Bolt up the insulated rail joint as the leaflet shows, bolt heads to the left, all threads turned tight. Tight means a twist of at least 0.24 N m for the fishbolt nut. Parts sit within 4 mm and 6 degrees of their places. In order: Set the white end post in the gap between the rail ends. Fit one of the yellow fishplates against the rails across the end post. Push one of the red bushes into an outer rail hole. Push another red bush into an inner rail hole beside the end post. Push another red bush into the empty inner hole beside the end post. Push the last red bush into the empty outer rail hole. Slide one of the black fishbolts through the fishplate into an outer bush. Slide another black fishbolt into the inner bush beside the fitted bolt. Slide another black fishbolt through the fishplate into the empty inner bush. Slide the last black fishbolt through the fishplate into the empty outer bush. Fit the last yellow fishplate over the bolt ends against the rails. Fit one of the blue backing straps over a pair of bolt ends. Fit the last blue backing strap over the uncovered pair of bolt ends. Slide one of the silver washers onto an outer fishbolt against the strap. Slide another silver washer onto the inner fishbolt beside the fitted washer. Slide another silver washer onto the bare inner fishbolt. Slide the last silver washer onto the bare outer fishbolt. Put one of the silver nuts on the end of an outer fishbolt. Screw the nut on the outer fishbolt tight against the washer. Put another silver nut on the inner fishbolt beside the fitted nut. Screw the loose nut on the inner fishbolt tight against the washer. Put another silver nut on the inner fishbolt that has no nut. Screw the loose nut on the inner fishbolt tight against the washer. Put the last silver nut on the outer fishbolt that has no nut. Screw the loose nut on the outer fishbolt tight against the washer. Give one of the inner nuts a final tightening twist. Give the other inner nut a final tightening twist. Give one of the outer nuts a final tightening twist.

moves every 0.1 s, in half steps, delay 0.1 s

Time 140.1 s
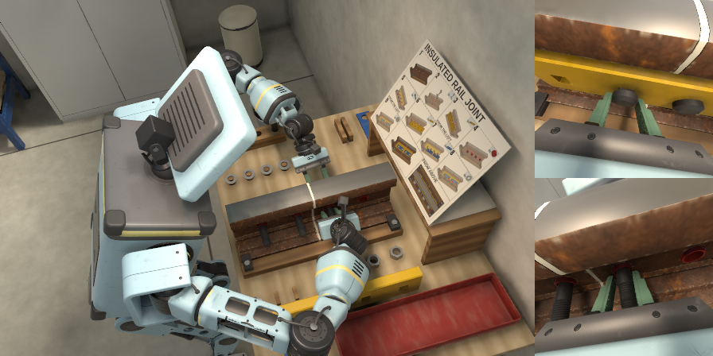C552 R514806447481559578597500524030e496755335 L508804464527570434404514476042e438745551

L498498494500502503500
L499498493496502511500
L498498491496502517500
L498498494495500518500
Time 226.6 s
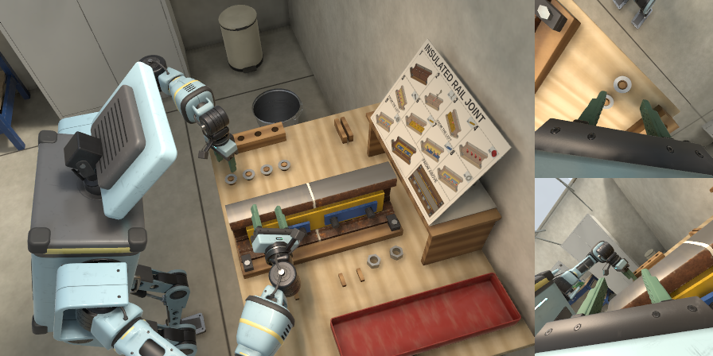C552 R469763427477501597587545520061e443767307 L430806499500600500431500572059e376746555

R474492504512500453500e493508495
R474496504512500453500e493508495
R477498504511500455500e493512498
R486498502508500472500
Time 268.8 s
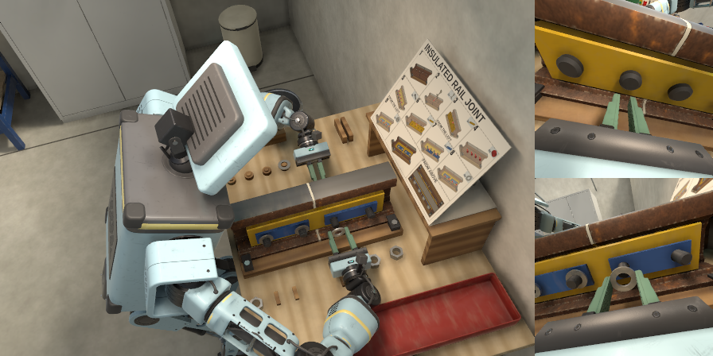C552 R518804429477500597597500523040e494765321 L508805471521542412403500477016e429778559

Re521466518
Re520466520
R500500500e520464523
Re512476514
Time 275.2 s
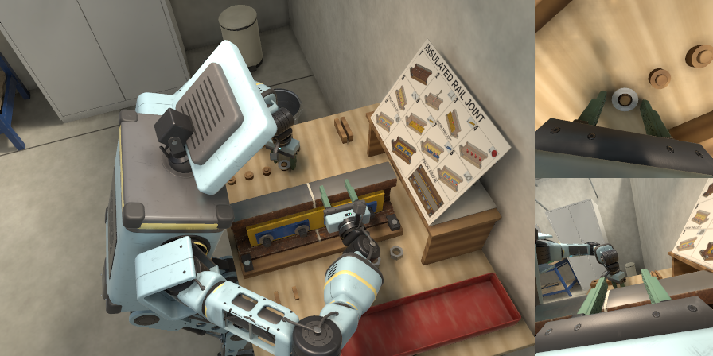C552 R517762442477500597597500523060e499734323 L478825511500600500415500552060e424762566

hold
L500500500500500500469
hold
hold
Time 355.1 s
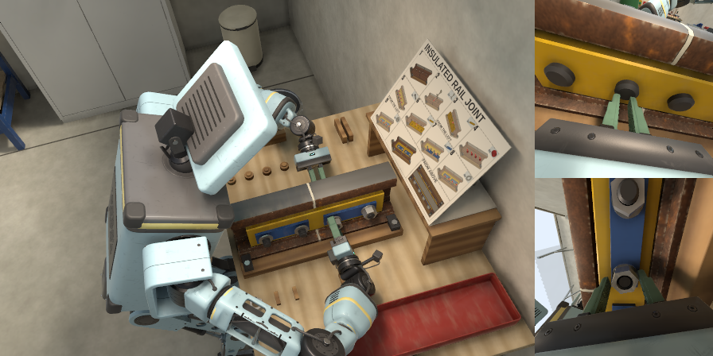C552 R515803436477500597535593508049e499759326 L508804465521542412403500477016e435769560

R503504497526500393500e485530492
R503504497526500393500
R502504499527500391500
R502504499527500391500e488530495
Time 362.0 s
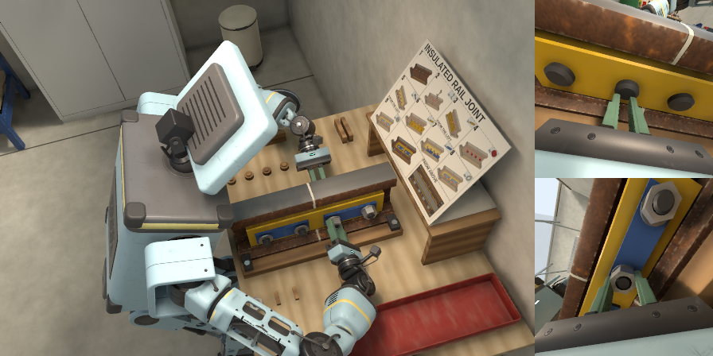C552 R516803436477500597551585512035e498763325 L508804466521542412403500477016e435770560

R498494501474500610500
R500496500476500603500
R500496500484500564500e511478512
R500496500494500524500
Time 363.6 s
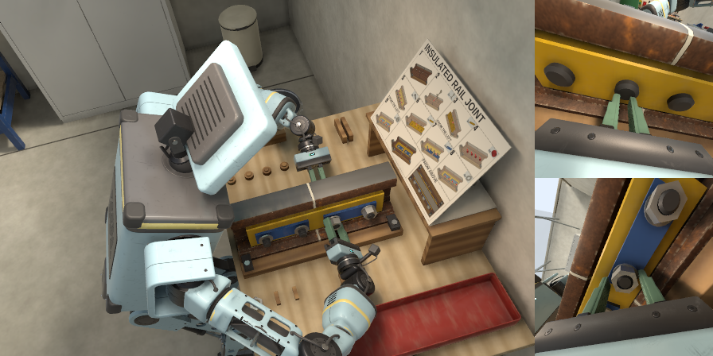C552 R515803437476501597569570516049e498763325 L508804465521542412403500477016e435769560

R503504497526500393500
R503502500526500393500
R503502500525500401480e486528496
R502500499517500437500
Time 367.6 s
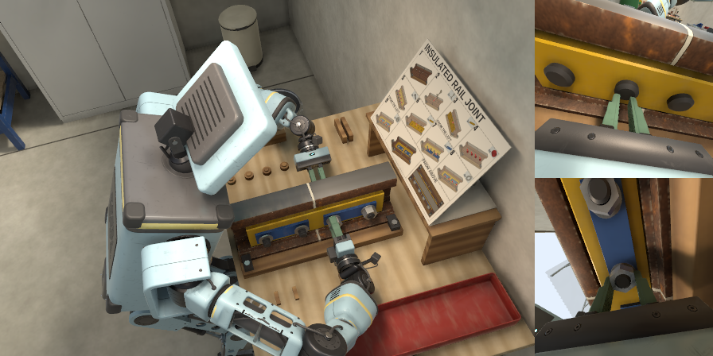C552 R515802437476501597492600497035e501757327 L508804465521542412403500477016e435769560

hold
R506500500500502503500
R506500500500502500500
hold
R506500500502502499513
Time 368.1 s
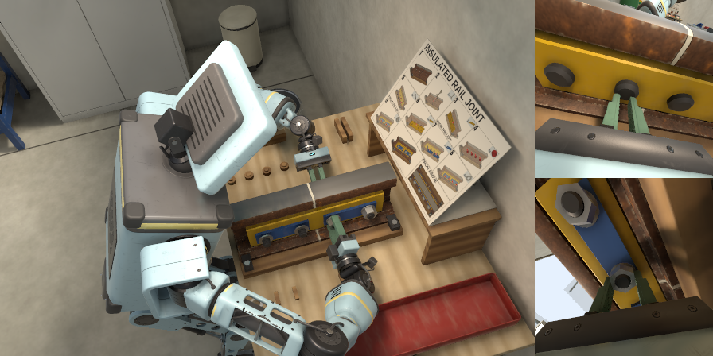C552 R515802437476501597473596493035e501755328 L508804465521542412403500477016e435769560

hold
R503500500502502493500
R497504497510502457500e496512495
R497504497520500413500
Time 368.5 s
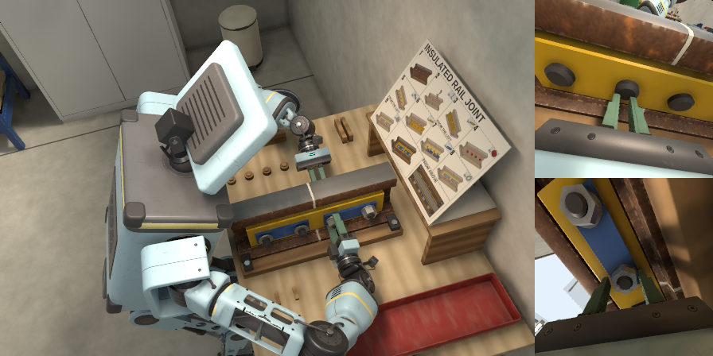C552 R515802437477500597479598495048e501756328 L508804465521542412403500477016e435769560

R497504497525500395500
R500504497527500391500e485532486
R500504497527500391500
R503502500526500393500
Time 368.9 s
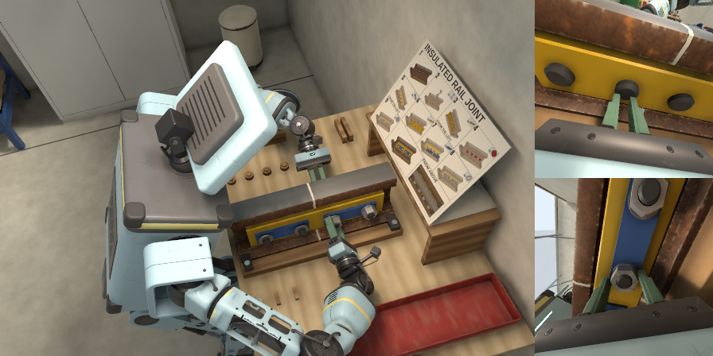C552 R515803437477500597554583513048e499761325 L508804465521542412403500477016e435769560

R503504497526500393500e485528492
R503504497527500391500
R504502499528500393500e486530496
R504502499525500401481
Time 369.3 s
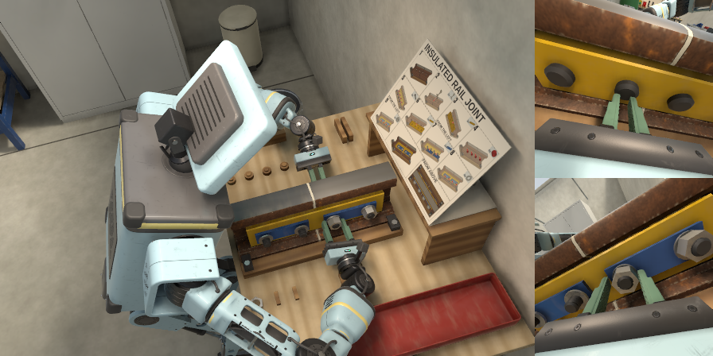C552 R515804437477500597596515523048e495768324 L508804465521542412403500477016e435769560

R503500500514500437500
R502500499504500483500
R496500498492500542500
R493498498480500587500e513474502
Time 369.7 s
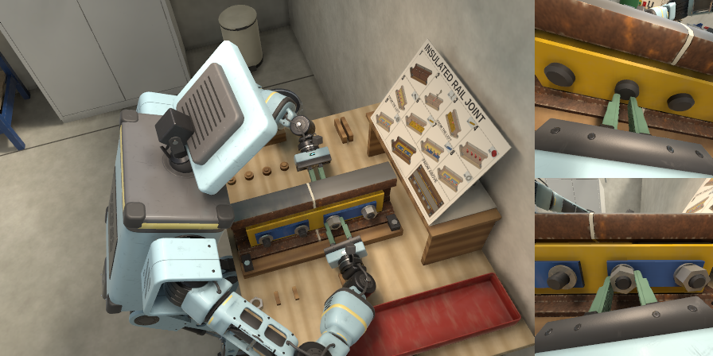C552 R516804437477501597595481523036e493772323 L508804466521542412403500477016e435769560

R493498498474500607492
R493496498474500610500
R496496498474500610500e515466508
R496494498474502610500
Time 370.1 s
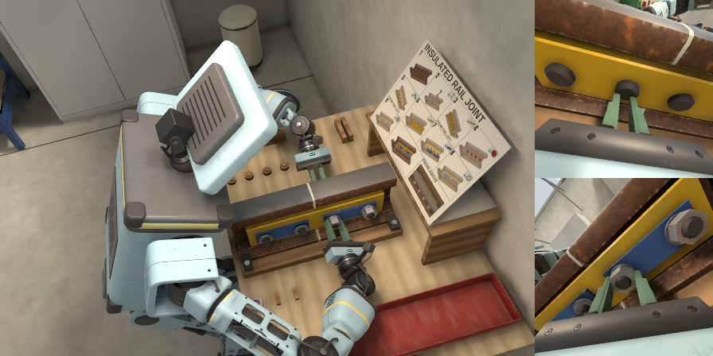C552 R515804437476500597574565518035e497765325 L508804466521542412403500477016e435769560

R497494500474502610500e516464510
R497494500474502610500
R500494500474500610500
R500496500475500602507e514468517
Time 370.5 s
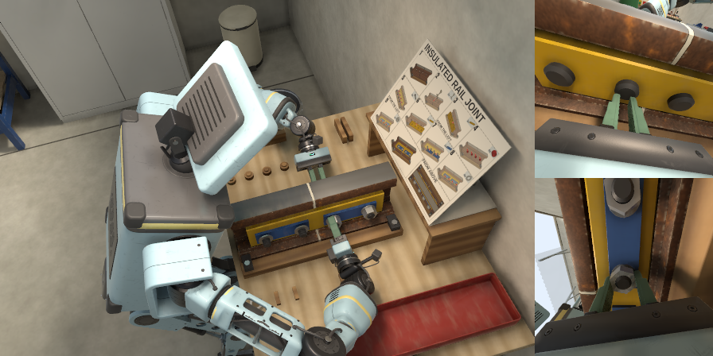C552 R515803437477500597512599502035e500759327 L508804465521542412403500477016e435769560

R500496500484500564500
R500498500496500517513
R499500498511500461500
R500502497521502415500e488526486
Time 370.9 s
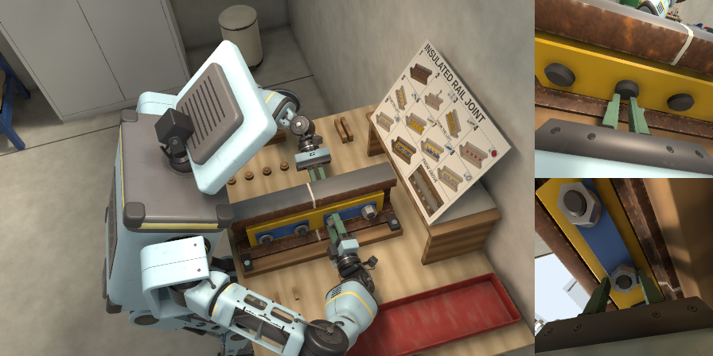C552 R515802438476500597479598495049e502755329 L508804465521542412403500477016e435769560

R500504497525502395500
R500504497526500393500
R500504497526500393500e485530489
R502502499526500393500
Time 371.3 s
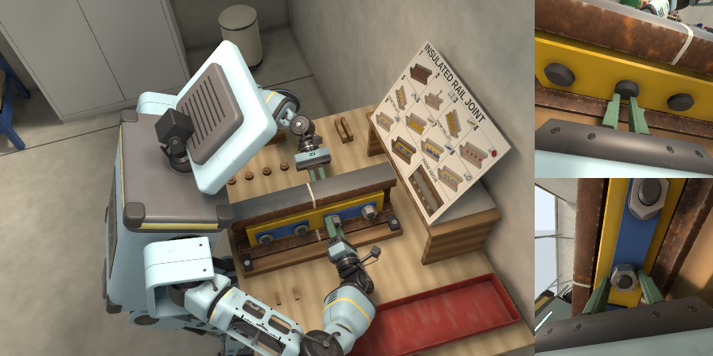C552 R515803437477500597553584512049e498762325 L508804465521542412403500477016e435769560

R504502499527500391500
R504504499527500391500e486532493
R503502497526500393500
R502500499525500401480e488526495
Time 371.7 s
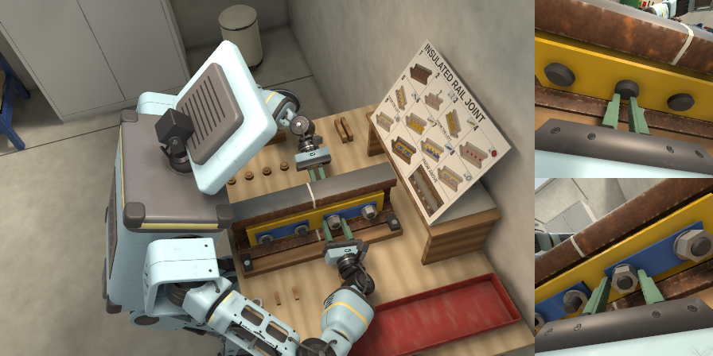C552 R515804438477501597596515523049e495768324 L508804465521542412403500477016e435769560

R502500499517500437500
R500502500505500485500
R496500498492500542500
R494500500480500587500e512474505
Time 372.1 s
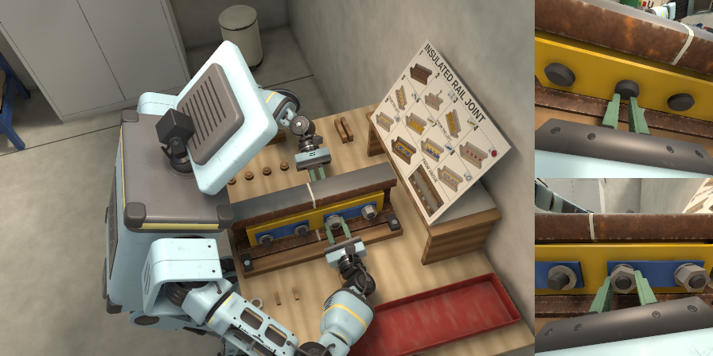C552 R516804437477500597596481523036e493772323 L508804466521542412403500477016e435769560

R493498498474500607492
R493498498473500612500
R494496500474500610500e516470510
R496496498474500610500
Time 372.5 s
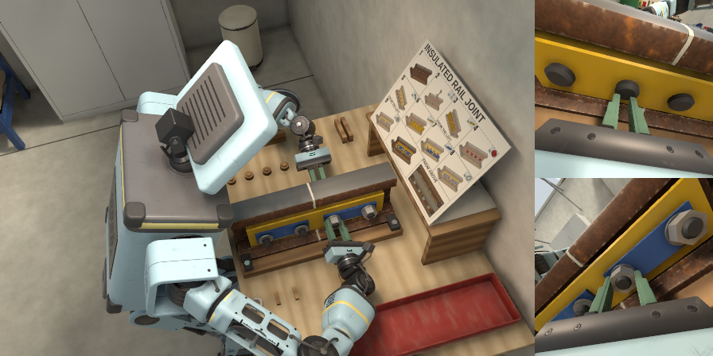C552 R515804437477501597580557519036e496766324 L508804466521542412403500477016e435769560

R496494498473500612500e516466510
R497494500474500613500
R499494498473502612500e516464515
R499494498476502603500
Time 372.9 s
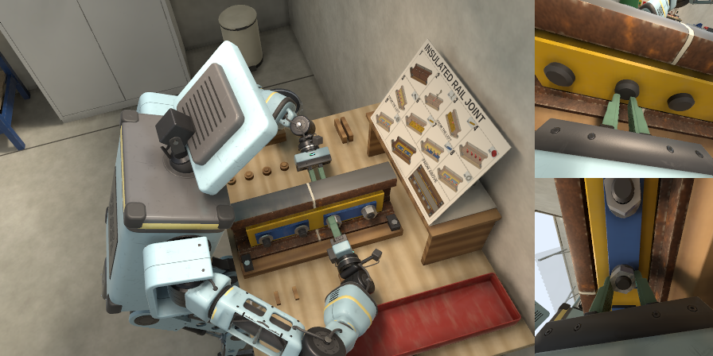C552 R515803437477500597512599503035e500760326 L508804466521542412403500477016e435770560

R500496500486500566500
R499498498495500525500
R499498498
hold
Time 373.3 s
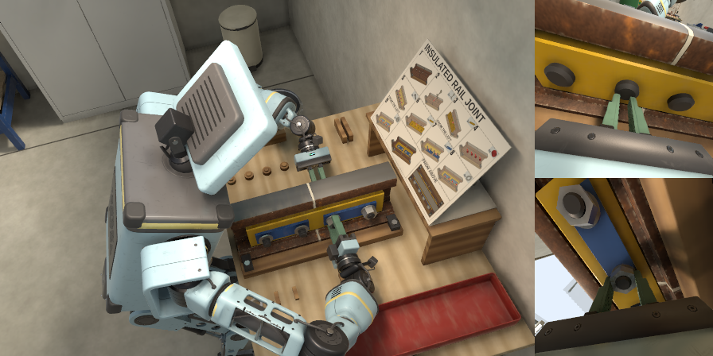C552 R515802437477501597474596493035e501755329 L508804465521542412403500477016e435769560

R499498498500500503513
hold
hold
hold
R502500499502500493500
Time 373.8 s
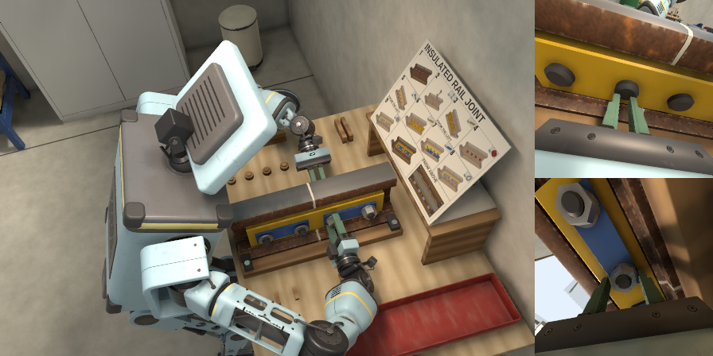C552 R515802437477501597473596493048e502755329 L508804465521542412403500477016e435769560

R500502497510500462500e496508495
R500502497518500429500
R500504497521500412500
R502504499522500409500e488526489
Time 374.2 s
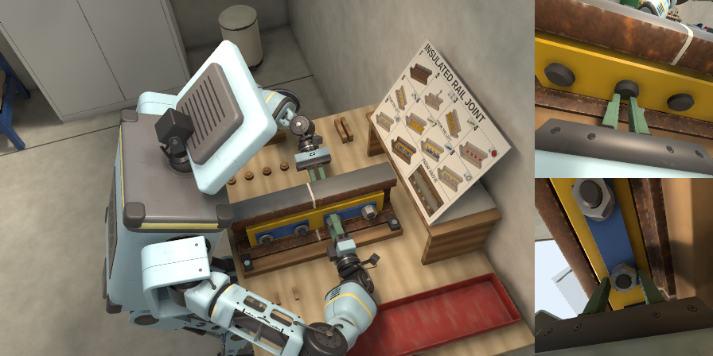C552 R515802437477500597501600500048e501757327 L508804465521542412403500477016e435769560

R502502499523500411500
R502502499523500411500e489524491
R500504497522502409500
R502502499522500409500
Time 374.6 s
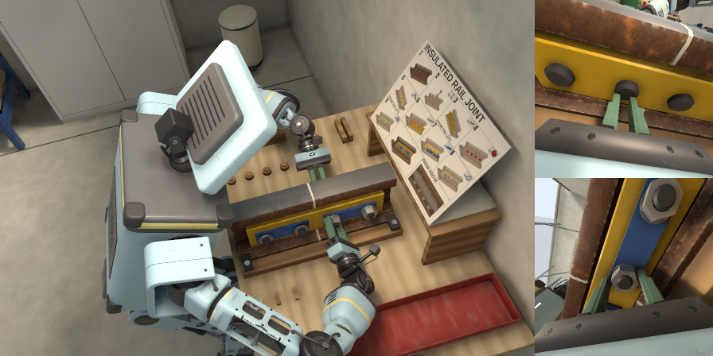C552 R515803437477500597563576515048e498763325 L508804465521542412403500477016e435769560

R503502497523500411500e488524495
R504502499523500411500
R504500499522500409500
R502502499520500416473
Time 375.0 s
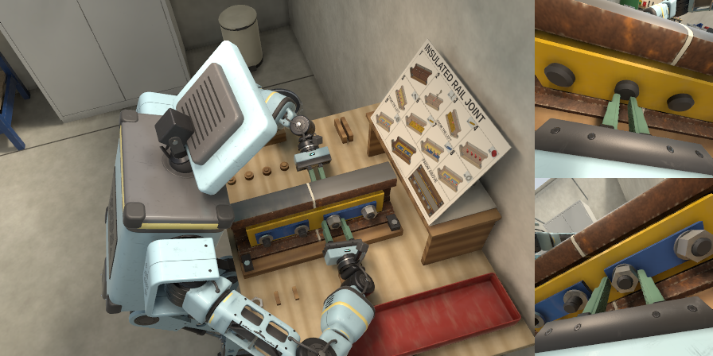C552 R515804438477500597596516523048e495769324 L508804465521542412403500477016e435769560

R502500499513500448500e493512498
R502500499505500482500
hold
R496500498500500506500
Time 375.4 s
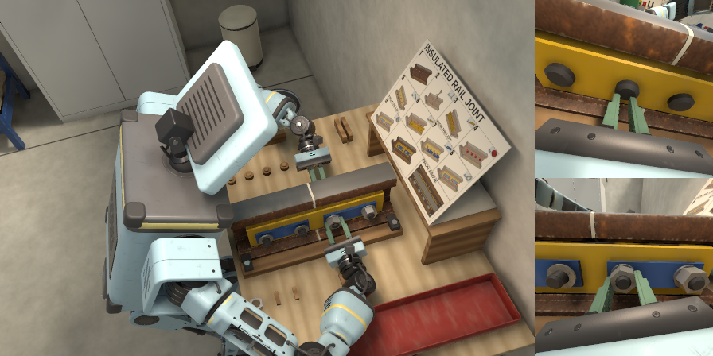C552 R516804438477500597594474523036e493772323 L508804466521542412403500477016e435769560

R496500498495500525500
R496500498490500546500
R495498497486500557500
R493498498486500560500e510480502
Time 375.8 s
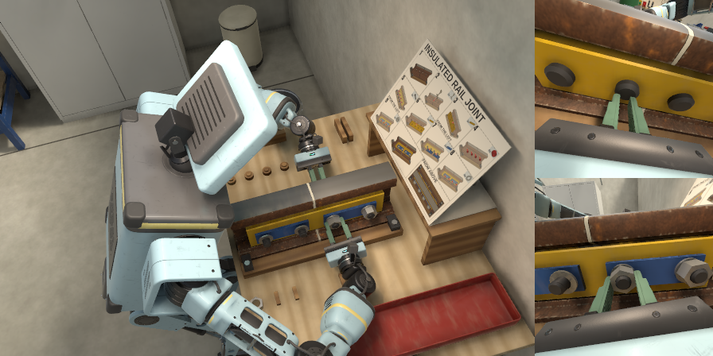C552 R516804438477500597597491523035e494771324 L508804465521542412403500477016e435769560

R493498498488500559500
R493498498488500559500
R495498497488502553500
R496498498491502545500
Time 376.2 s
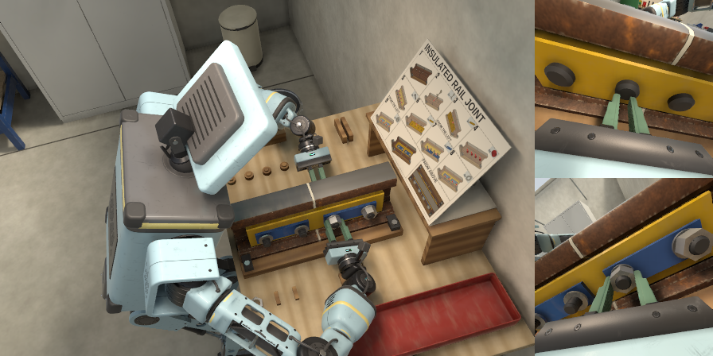C552 R516804437476501597592532522035e496767324 L508804465521542412403500477016e435769560

R496498498494502529500
R496498498498502515500
hold
hold
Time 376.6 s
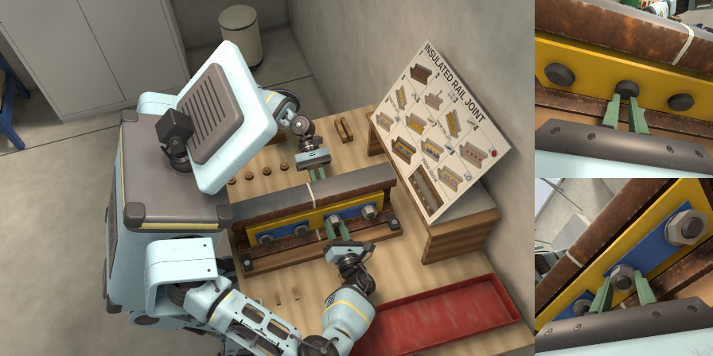C552 R516804437476501597585549520035e496766324 L508804465521542412403500477016e435769560

R496498498497502518500
R496498498494502529500e505490503
R496498498492502533500
R496498498494502532500
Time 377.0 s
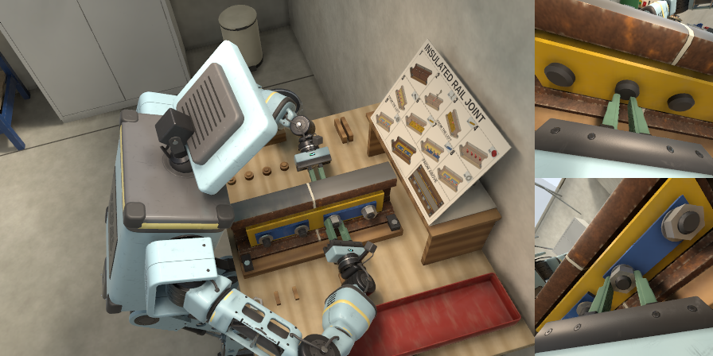C552 R516803437476501597580556519036e497765325 L508804465521542412403500477016e435769560

R496498498495500525500
R496498498
hold
hold
R496498498500502506500 L493496541501494502500
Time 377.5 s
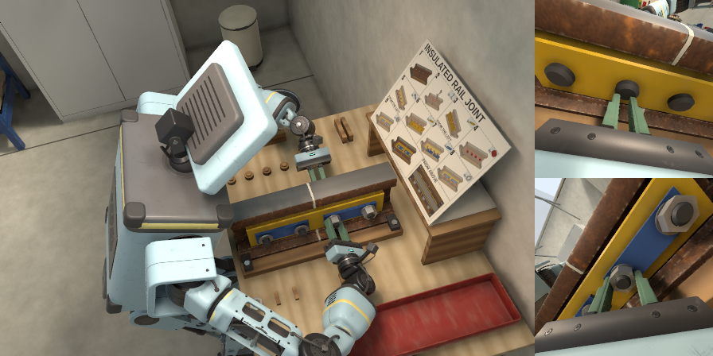C552 R515804437476501597575564518037e497765325 L508804465521542412403500477016e435769560

R496498498501502502516 L488492593504486505505
R496498498500500500500 L492496624508478509500
L497502625511472512504
L503506625512468514500
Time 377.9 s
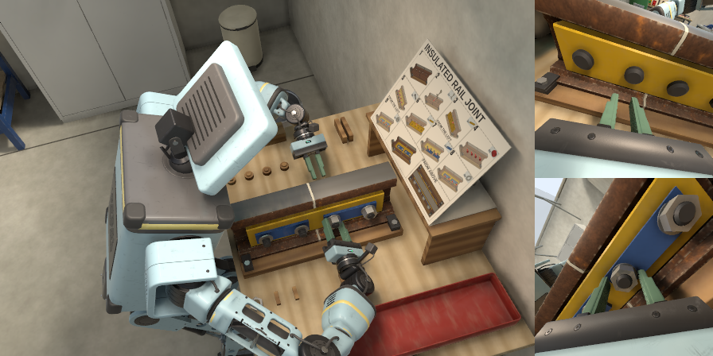C552 R515803437477500597576563518053e497765325 L506803482528546416405497468021e424765565

L503504625512468514505
L501504626512468514500e449460518
R500500497502500493500 L500504628513468515504
R505500485510500462500 L500504628513468515500
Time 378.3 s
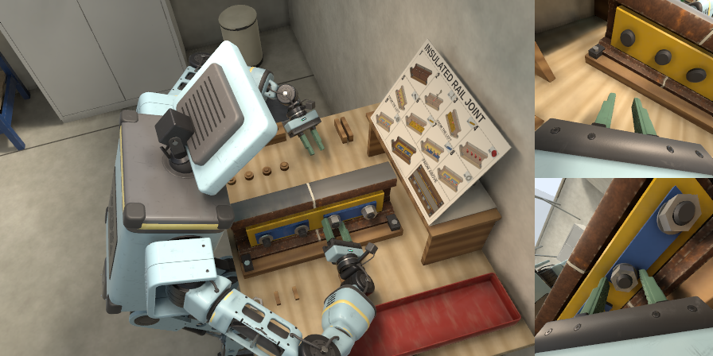C552 R515803437477500597575564518053e497765325 L507805509541556429417492445030e412757570

R508496469516502436500e483506478 L501506626512468514504
R500468457512500450500 L500506625513468512500
R486436454506500479500 L499506626513468512504
R476412452500500503500 L497504627512468514500
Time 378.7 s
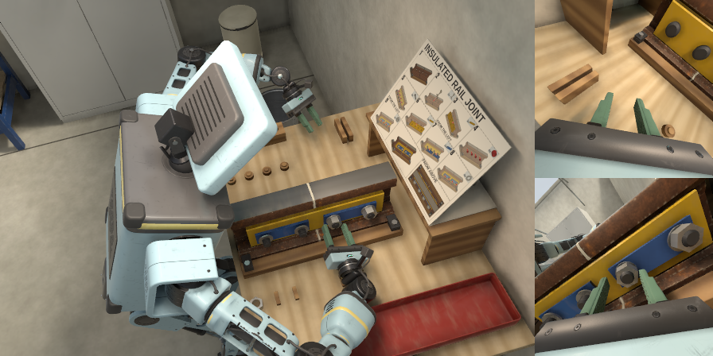C552 R516801431477500597592534522053e494764319 L508806537550567446433490426038e404752572

R471400448495500518500 L499504626512466514504
R470394447494498524500 L499504626513466515500
R470394447495498525500e450442446 L497504627513468515504
R470394447495500525500e441444445 L497504627513468512500
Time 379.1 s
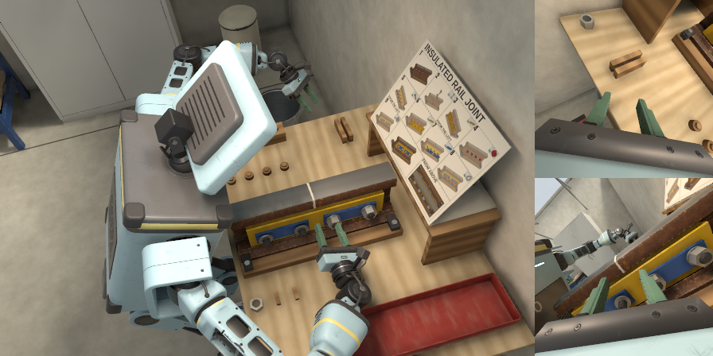C552 R510780420477501597588542520053e485752306 L507807565554577465455492411046e402750572

R468394448494500524500 L496506626513468512504e524494500
R468394448494498524500 L496504623512468514500
R472400450496498522500 L498500616513470512500
R484442469498500515500 L498506571508480509500
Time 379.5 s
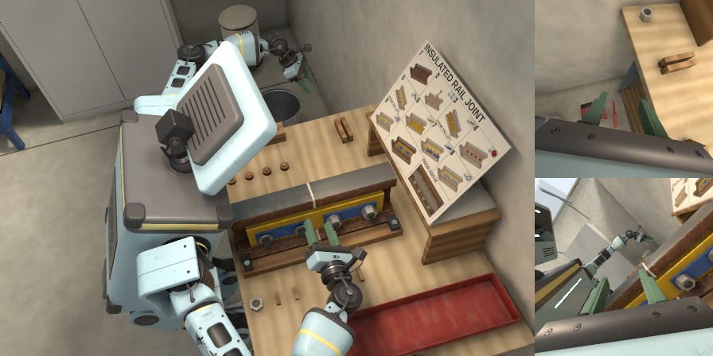C552 R503756409477501597579558518053e471742294 L507807593552584486478497402054e407749572

R495480491 L500502524
hold
hold
hold
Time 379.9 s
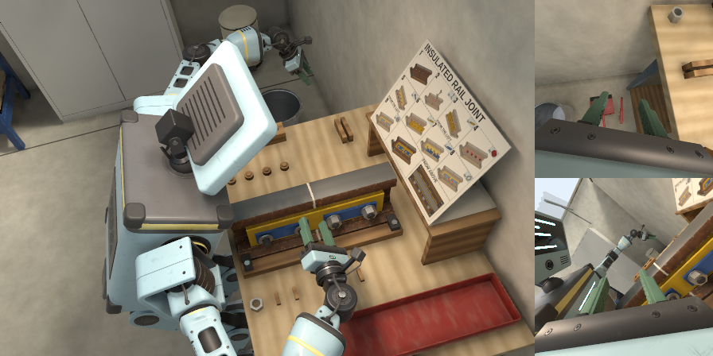C552 R501748405477500597575564517053e465741292 L507808602549587493487500401054e411750571

hold
B501501496
B502505484
B504511466
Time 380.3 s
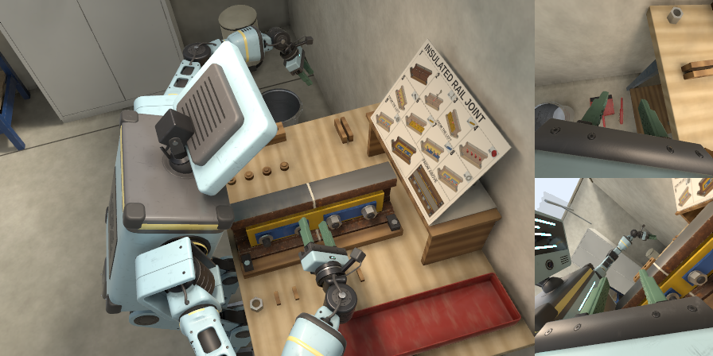C552 R501749404478500598575564517053e465741292 L508808601550587493486500401054e411750571

B507517451
R500500503 B509520440
B509521435
B509521435
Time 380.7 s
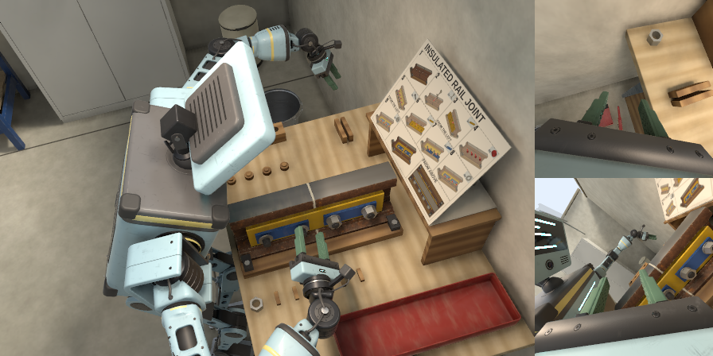C552 R498749397494500600577564505053e448741291 L536808590548587485471500404054e432750575

B509519441
B507516451
B505511465
B502505483
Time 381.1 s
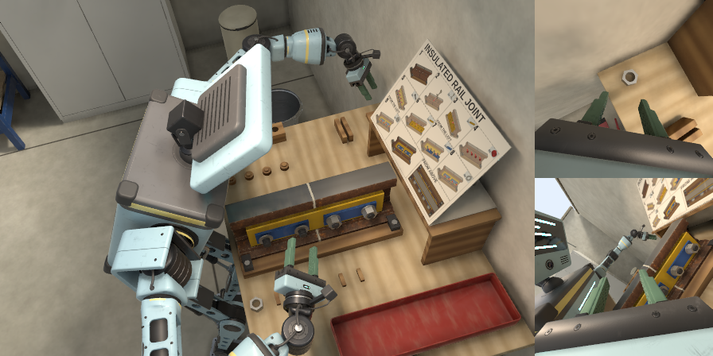C552 R494749389510500599577564492053e425741293 L564808573544587477455500411054e461750575

hold
hold
hold
hold
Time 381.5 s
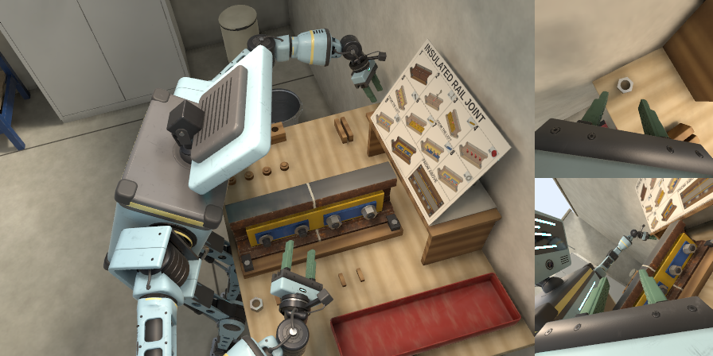C552 R493749387512500599577564491053e421741293 L566808571544587477454500411054e465750575

hold
hold
L513530491500502500500
L528558483
